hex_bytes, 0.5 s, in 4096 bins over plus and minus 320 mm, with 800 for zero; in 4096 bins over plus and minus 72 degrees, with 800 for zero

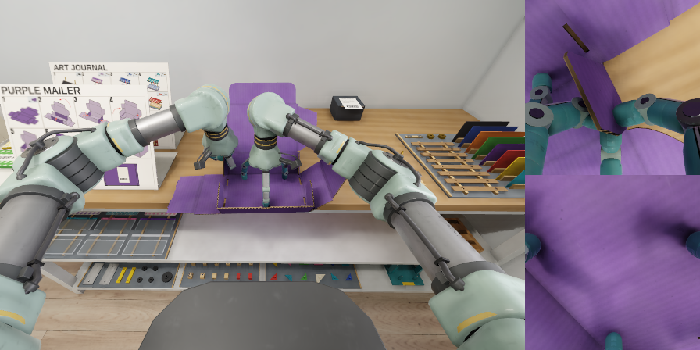R 8 458 455, 0 100 0, -86 0 -52, 131, tips 0 -73 147, 64 37 147, -62 38 147. L -113 410 516, 0 92 40, -100 0 -1, 0, tips 0 9 133, 4 -5 132, -7 -5 132. Base. Head 0 43. Camera 474, 0 68 73, 100 0 0

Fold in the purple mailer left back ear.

8018017FE8008008002FC8007FE7F98008008008008008008CA7FC80A80871E7FDF79800800800800800800800800800800800800800800
